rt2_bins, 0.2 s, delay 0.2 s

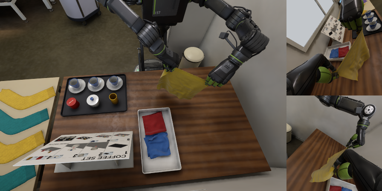R 542 -55 276, 1 1 -100, 17 98 1, 0, tips 6 46 122, 18 46 124, 6 45 63, -10 43 56, -22 41 51. L 638 127 270, -2 0 -100, -57 82 1, 0, tips 15 -40 126, 16 -52 126, 6 -45 63, -10 -43 56, -22 -42 51. Base. Camera 944 -220 802, -44 5 -90, 9 100 1

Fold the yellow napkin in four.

0 131 125 128 128 128 128 255 128 128 128 128 128 128 128 128 128 128 128 128 128 128 128 138 122 128 128 128 128 255 128 128 128 128 128 128 128 128 128 128 128 128 128 128 128 128 128 128
